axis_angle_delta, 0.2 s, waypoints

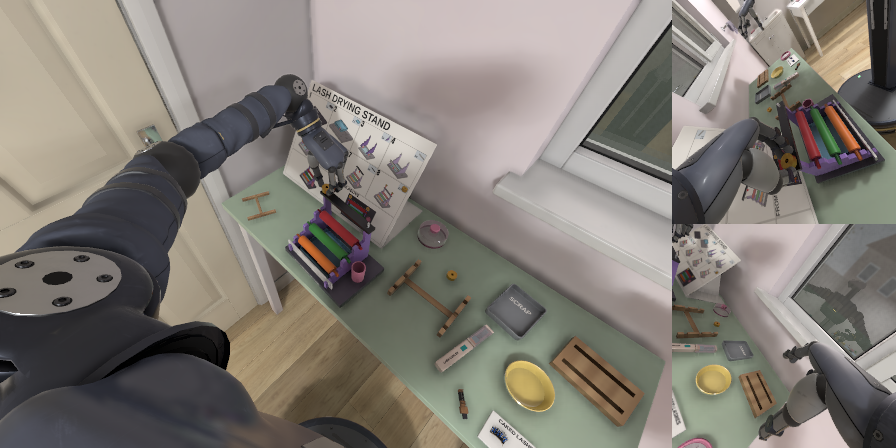R 379 -329 228, 32 12 -94, 88 32 34, 96, tips 15 -12 123, 24 105 125, 7 107 126, -10 40 66, -21 39 60. L 559 357 167, 1 -1 -100, 13 99 -1, 18, tips 15 -30 124, 24 -63 125, 6 -63 125, -10 -42 56, -22 -42 51. Base. Head 33 51. Camera 115 40 703, 52 34 -78, 54 -84 0

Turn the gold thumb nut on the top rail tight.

right position: -0.1 0.0 0.0; index: 0.0 0.1 0.0; middle: 0.0 0.0 0.0; ring: 0.0 0.0 0.0; little: 0.1 0.0 0.0
left position: -0.1 0.0 0.1; rotation: 0.72 -0.04 0.70 0.2; gripper: 0.2; thumb: -0.1 -0.8 -0.2; index: -0.1 0.4 -0.1; middle: 0.0 0.5 -0.2; ring: 0.0 0.0 0.0; little: 0.0 0.0 0.0
base: 0.0 0.0 0.0
head: -0.1 0.0
